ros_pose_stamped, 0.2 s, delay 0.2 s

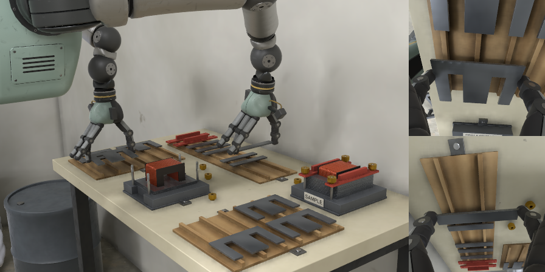R 614 -47 80, 0 18 -98, -100 -1 0, 113, tips 0 -67 146, 23 100 132, 0 64 148, -23 100 131. L 326 240 44, -1 -4 -100, 100 1 -1, 113, tips 0 66 146, 23 -99 132, 0 -64 148, -23 -103 129. Base. Camera -221 -1081 470, 53 81 -27, 83 -55 -3
right_pose: {position: {x: 0.6138, y: -0.0472, z: 0.0800}, orientation: {x: -0.706, y: 0.702, z: 0.064, w: 0.064}}
right_gripper: {position: 0.1127}
right_thumb: {thumb_x: 0.0000, thumb_y: -0.0665, thumb_z: 0.1456}
right_index: {index_x: 0.0230, index_y: 0.0997, index_z: 0.1317}
right_middle: {middle_x: 0.0000, middle_y: 0.0638, middle_z: 0.1477}
right_ring: {ring_x: -0.0230, ring_y: 0.1000, ring_z: 0.1314}
left_pose: {position: {x: 0.3257, y: 0.2399, z: 0.0443}, orientation: {x: 0.703, y: 0.711, z: -0.018, w: 0.010}}
left_gripper: {position: 0.1128}
left_thumb: {thumb_x: 0.0000, thumb_y: 0.0664, thumb_z: 0.1456}
left_index: {index_x: 0.0230, index_y: -0.0990, index_z: 0.1324}
left_middle: {middle_x: 0.0000, middle_y: -0.0641, middle_z: 0.1476}
left_ring: {ring_x: -0.0230, ring_y: -0.1030, ring_z: 0.1289}
base: {forward: 0.0000, left: 0.0000, turn_left: 0.000}

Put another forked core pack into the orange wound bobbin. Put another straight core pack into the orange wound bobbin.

right_pose: {position: {x: 0.5211, y: -0.0899, z: 0.0891}, orientation: {x: -0.706, y: 0.702, z: 0.067, w: 0.062}}
right_gripper: {position: 0.0982}
right_thumb: {thumb_x: 0.0000, thumb_y: -0.0254, thumb_z: 0.1459}
right_index: {index_x: 0.0230, index_y: 0.1043, index_z: 0.1270}
right_middle: {middle_x: 0.0000, middle_y: 0.0033, middle_z: 0.1416}
right_ring: {ring_x: -0.0230, ring_y: 0.1046, ring_z: 0.1267}
left_pose: {position: {x: 0.3373, y: 0.1839, z: 0.0558}, orientation: {x: 0.703, y: 0.710, z: -0.033, w: 0.025}}
left_gripper: {position: 0.0979}
left_thumb: {thumb_x: 0.0000, thumb_y: 0.0263, thumb_z: 0.1461}
left_index: {index_x: 0.0230, index_y: -0.1030, index_z: 0.1286}
left_middle: {middle_x: 0.0000, middle_y: -0.0028, middle_z: 0.1408}
left_ring: {ring_x: -0.0230, ring_y: -0.1027, ring_z: 0.1292}
